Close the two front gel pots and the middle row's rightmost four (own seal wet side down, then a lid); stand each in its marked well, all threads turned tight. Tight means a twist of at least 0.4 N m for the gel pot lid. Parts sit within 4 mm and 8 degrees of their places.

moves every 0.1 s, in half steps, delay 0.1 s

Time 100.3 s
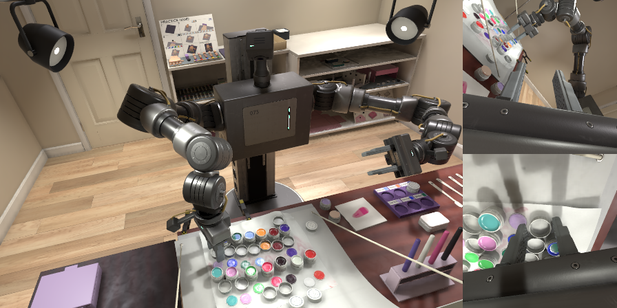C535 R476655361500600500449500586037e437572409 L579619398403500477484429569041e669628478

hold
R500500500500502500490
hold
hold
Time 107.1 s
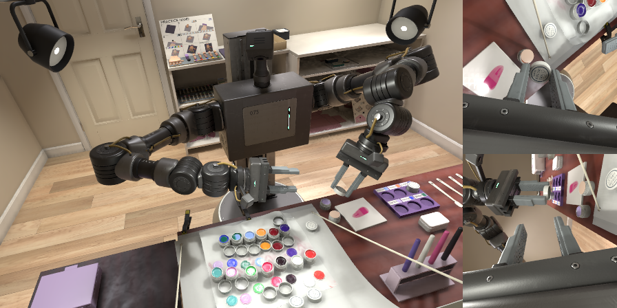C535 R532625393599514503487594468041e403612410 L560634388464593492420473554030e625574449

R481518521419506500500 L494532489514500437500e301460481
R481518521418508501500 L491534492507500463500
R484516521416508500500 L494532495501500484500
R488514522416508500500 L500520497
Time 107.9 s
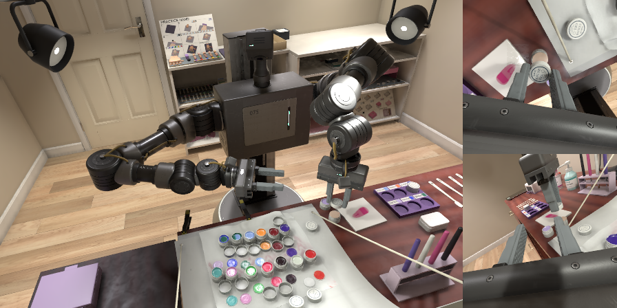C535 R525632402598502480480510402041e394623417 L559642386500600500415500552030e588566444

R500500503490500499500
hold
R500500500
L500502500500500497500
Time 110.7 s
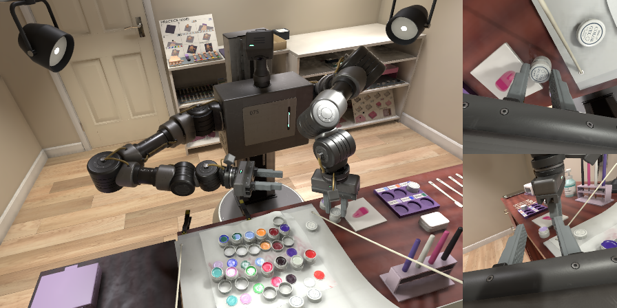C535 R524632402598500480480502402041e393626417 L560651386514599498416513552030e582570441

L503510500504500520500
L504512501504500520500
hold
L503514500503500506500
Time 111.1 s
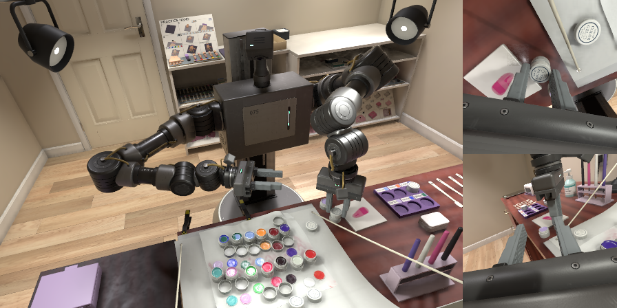C535 R524632402598500480480502402041e393626417 L560651386501600499415501552030e591571440

L501514501
hold
hold
L501488501e490488508
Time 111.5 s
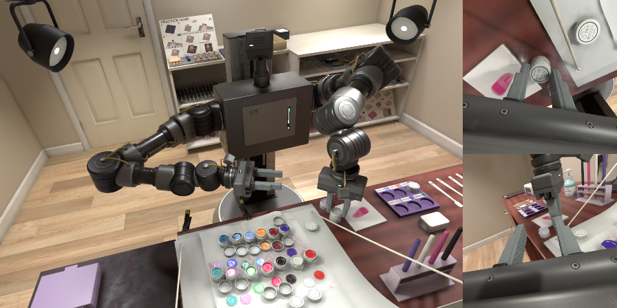C535 R524632402598500480480502402041e393626417 L560651386500600499415501552030e593571440

Re501492499 L500466500
L499450499
L497454500
L497472500
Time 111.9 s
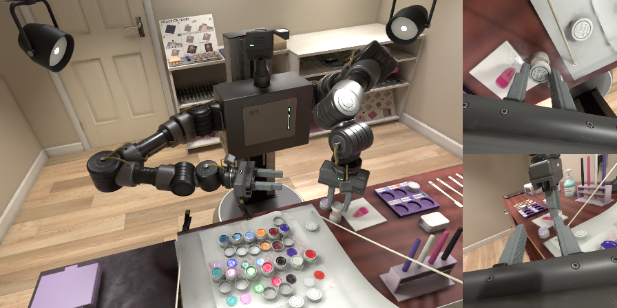C535 R524632402598499480480502402041e393625417 L560644386500600500415500552030e590567443

hold
hold
hold
L503510500505500513500
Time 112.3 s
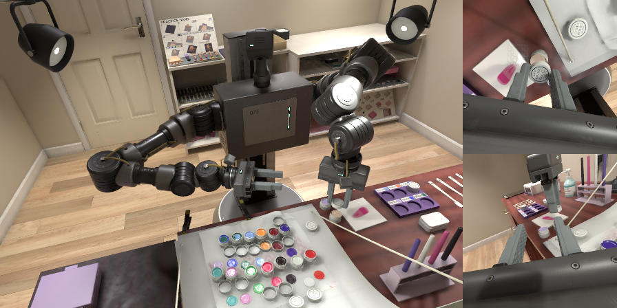C535 R524632402598500480480502402041e393625417 L559642386500600500415500552030e589566444

L506520500510500525500
L508526500511500532500
L507526498513500531500
L503524500508500521500
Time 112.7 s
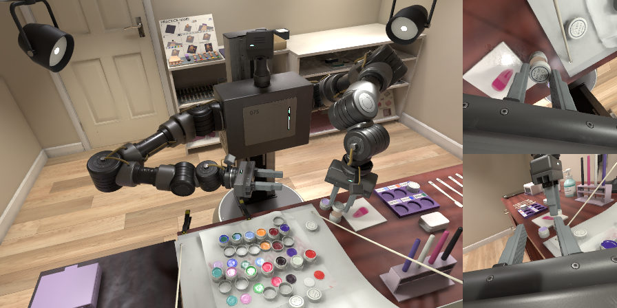C535 R524632402598500480480502402041e393625417 L561646386484598506416483552030e597570442

L503524500
L503518500
L501512501
L499506501
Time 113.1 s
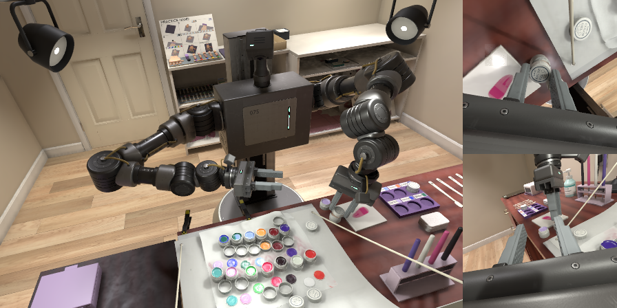C535 R524632402598500480480502402041e393625417 L561650386477597509418476551030e603575440

L496502502
L496500502
L496500502
L496500502
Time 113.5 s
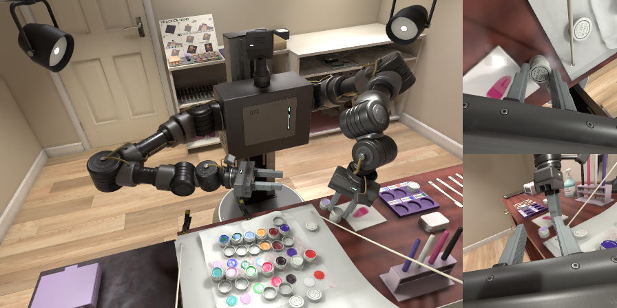C535 R524632402598500480480502402041e393625417 L560651386477597509418476551030e603575439

L496500502499500499500
L499502501497500492500
L499502501494500483500
hold
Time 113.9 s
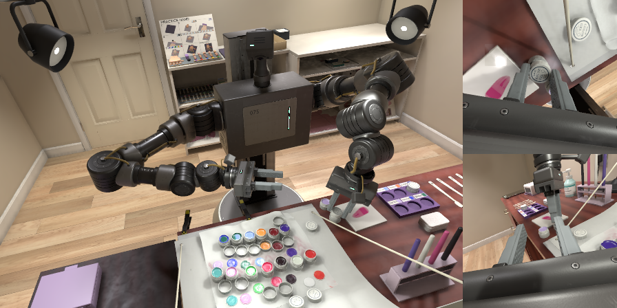C535 R524632402598500480480502402041e393625417 L560651386481598507417480552030e602575440

L497500500498500493500
L499502501
hold
L499502501499500499500
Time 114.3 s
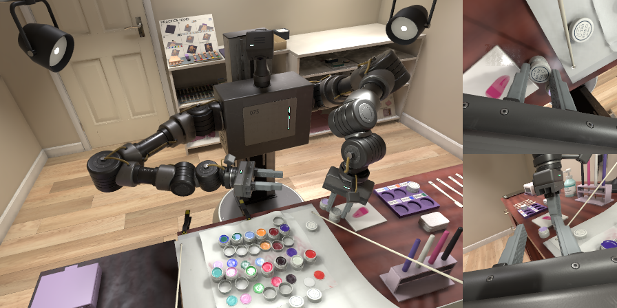C535 R524632402598500480480502402041e393625417 L559651386486599506416485552030e599574440

L499504501498500496500
L499504501495500490500
L500504500494500486500
L500502500492500482500
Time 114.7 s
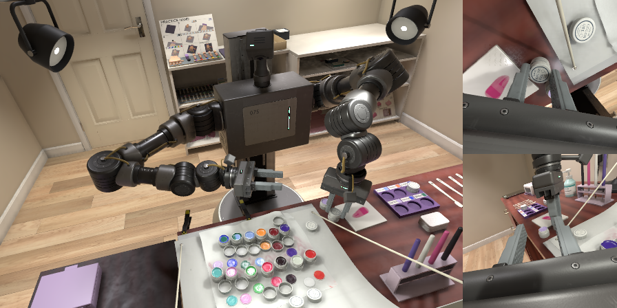C535 R524632402598500480480502402041e393625417 L559652386490599504415490552030e598573440

L500504500492500482500
L500504500495500487500
L500502500
hold
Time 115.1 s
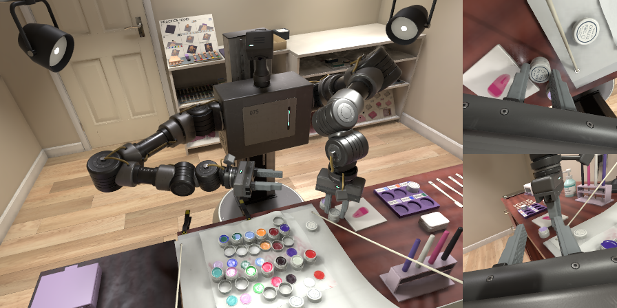C535 R524632402598500480480502402041e393625417 L559652386500600499415500552030e593572440

hold
L500504500
L500506500500508500500
L500508500500544500500e493490507
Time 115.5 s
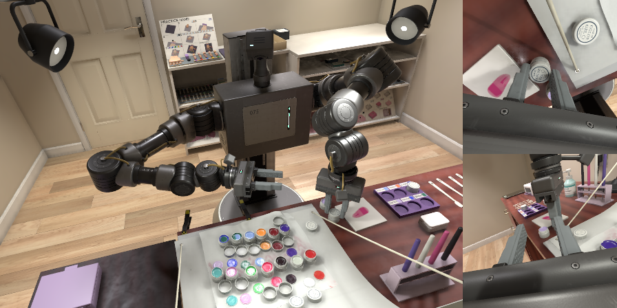C535 R524632402598500480480502402041e393625417 L559652386500600499415500553030e593572440

L500508500500586500500
L500508500500610500500
L500508500501616499500
L500508500501614499500
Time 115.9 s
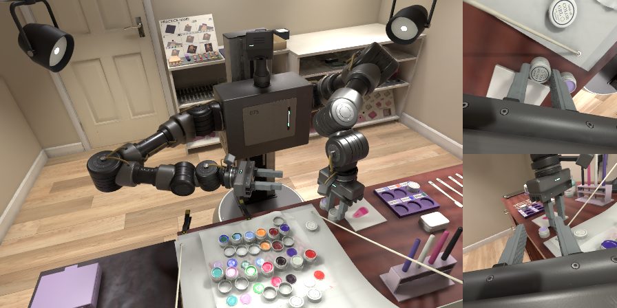C535 R524632402598500480480502402041e393625417 L559652386500600499458500591030e591569442

L500508500500616500500
L500508500500616500500e497496503
L500508500500616500500e500502497
L500508500501618499500e500504497
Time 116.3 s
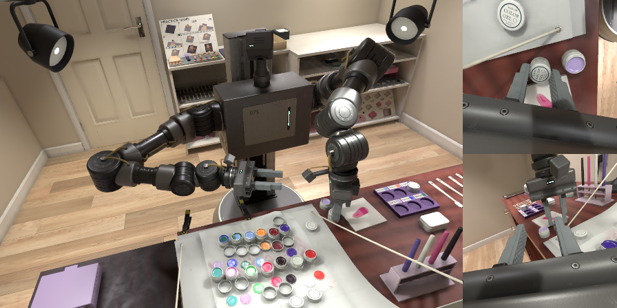C535 R524632402598500480480502402041e393625417 L559652386500600499535501594030e589566444

L500508500500616500500e500502497
L500508500500616500500e503504497
L500508500500616500500e503504497
L500508500500616500500e501502499
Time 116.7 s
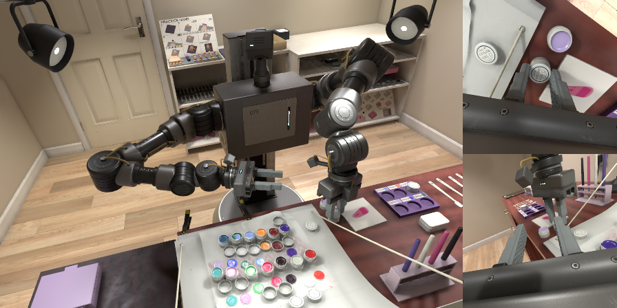C535 R524632402598500480480502402041e393625417 L559653386500600499592500540030e588566444

L501508501500616500500e500500500
L501508501500616500500e501502499
L501508501501616499500e500504497
L501508501501616499500e500504497
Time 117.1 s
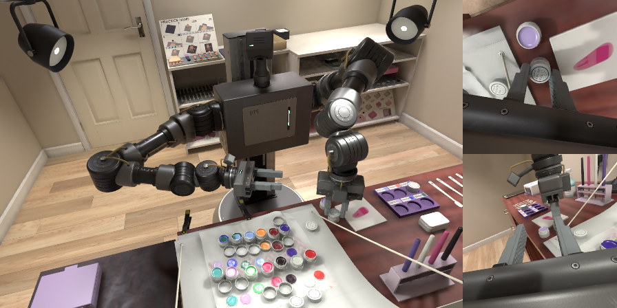C535 R524632402598500480480502402041e393625417 L559653386500600499592500462030e588565444

L501508501501616499500e500504497
L501508501500616500500e501502499
L501508501500616500500e501502499
L501508501500616500500e504506496
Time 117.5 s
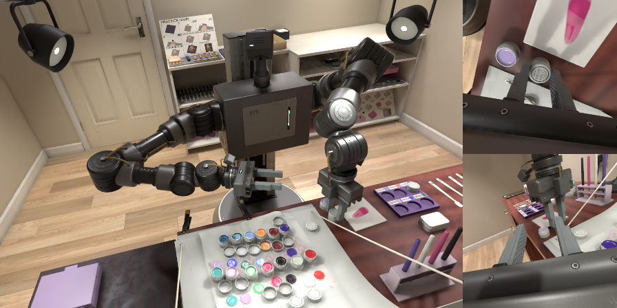C535 R524632402598500480480502402041e393625417 L559653386500600499537499407030e588566444

L501508501501608499500e501504496
L500508500501570499500
L500508500501530501500
hold
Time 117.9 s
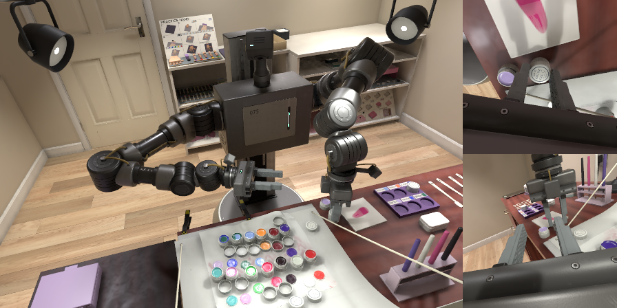C535 R524632402598500480480502402041e393625417 L559653386500600499478499402030e588565444

L500506500500502500500
hold
hold
L501498501
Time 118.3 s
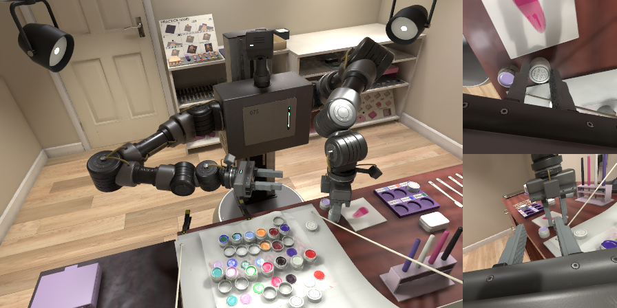C535 R524632402598500480480502402041e393625417 L559653386500600499477499403030e588565444

L501488501501494501500
L497480506501456501500
L493476510500414500500
L494478513500390500500
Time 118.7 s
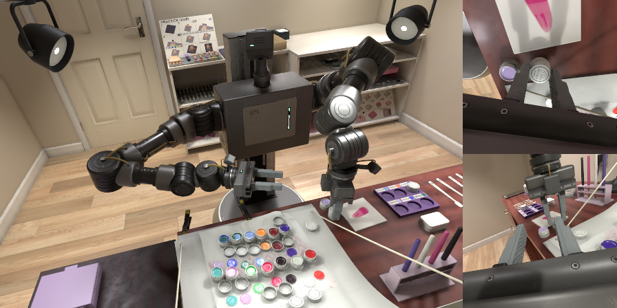C535 R524632402598500480480502402041e393625417 L558650387500600500496500400030e588565444

L494480513500386500500
L494480513500386500500
L492478515500386500500
L492480515500386500500e503498503
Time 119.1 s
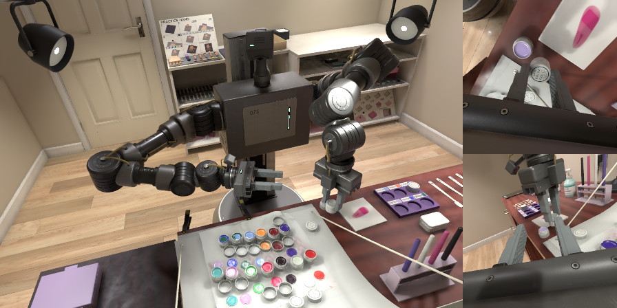C535 R524632402598500480480502402041e393625417 L557646390500600499568500427030e591566444

L492480515501386501500e498488509
L492480515501386501500e495484512
R504502501 L492478515500386500500e498484511
R525512496 L495480514500386500500e496484513
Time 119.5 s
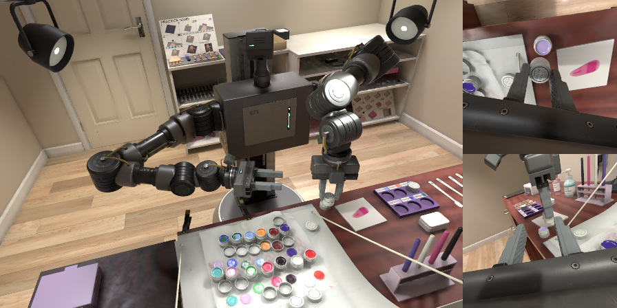C535 R524632402598500480480502402041e393625417 L555642392500600500600500498030e592565445

R550522489 L495480514500386500500e496482513
R574530484 L495480514501386501500e496484513
R586530483 L494480513501386501500e496486510
R586528483 L495488509500386500500e496490507
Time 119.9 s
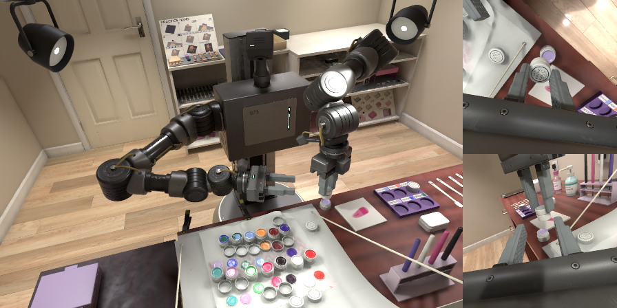C535 R535637400598500480480502402041e402628410 L554638395500600500571500570030e591561447

R580520483 L499494504500386500500e499494504
R569514484 L501500501500386500500e500500500
R559508489 L501500501500386500500e500500500
R545502492 L500500500500386500500e499498501
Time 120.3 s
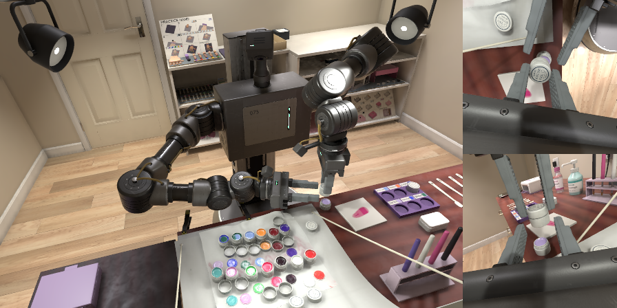C535 R551641397598500480480502402041e419632400 L554637396500600500499500600030e591560448

R532500494 L499500501500386500500e500500500
R517500496 L499500501501386501500e501502499
R507500498500500500460 L500500500501392501500e503502500
R500500500500500500460 L500500500500428500500
